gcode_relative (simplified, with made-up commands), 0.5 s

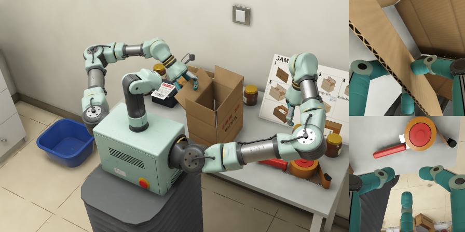R 401 -431 281, 0 0 -100, -64 -77 0, 40, tips 0 -28 146, 25 14 147, -24 14 147. L 457 34 210, 0 -69 -72, 0 -72 69, 0, tips 0 14 132, 5 -2 131, -5 -2 131. Base. Camera -830 -751 1380, 62 43 -65, 52 -85 -7

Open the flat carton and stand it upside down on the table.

T1 G91 G1 X0.0 Y0.0 Z0.0 A0.0 B0.0 C0.0 S40.6
T2 G91 G1 X0.0 Y0.0 Z0.0 A0.0 B0.0 C0.0 S129.4
T2 M100 (thumb) 0.0 81.5 29.2
T2 M100 (index) 79.8 -45.7 40.1
T2 M100 (middle) -80.1 -46.4 41.1
